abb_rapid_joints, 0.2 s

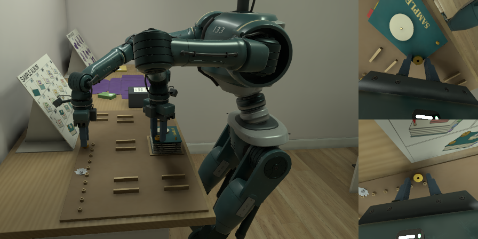R joints 81 4 -102 55 -90 74 -127, 552 -18 37, 0 0 -100, -3 -100 0, 40. L joints 96 21 -116 123 82 -67 -43, 301 47 74, 0 -1 -100, -56 83 0, 33. Torso joints 403. Base. Camera 414 1057 527, -17 -92 -36, -99 17 3
T_ROB_R: MoveAbsJ [81.2,4.3,-102.3,54.8,-89.9,74.2,-127.0], vmax, fine, tool0;
T_ROB_R: g_MoveTo 40.5;
T_ROB_L: MoveAbsJ [96.3,20.5,-115.9,123.4,81.7,-66.6,-42.8], vmax, fine, tool0;
T_ROB_L: g_MoveTo 33.3;
Set_torso [402.8];
Set_base [0.0,0.0,0.0];

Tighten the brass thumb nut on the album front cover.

T_ROB_R: MoveAbsJ [81.3,4.3,-102.2,54.9,-89.8,74.3,-126.9], vmax, fine, tool0;
T_ROB_L: MoveAbsJ [94.7,21.4,-114.3,123.7,80.6,-68.4,-13.8], vmax, fine, tool0;
Set_base [0.1,0.0,0.0];
